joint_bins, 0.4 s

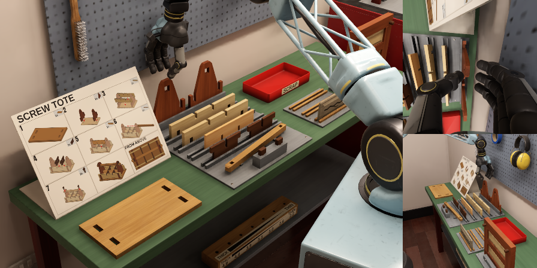R joints 30 61 1 54 6 57 -18, 893 -426 198, 18 3 -98, 95 -25 17, 26, tips 0 -26 176, 30 23 178, 0 23 178, -30 23 178. Torso joints 601. Camera -74 1000 1043, 43 -73 -54, -86 -50 0

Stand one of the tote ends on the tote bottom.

128 137 128 128 128 121 128 43 128 128 128 128 128 128 128 128 128 128 128 128 128
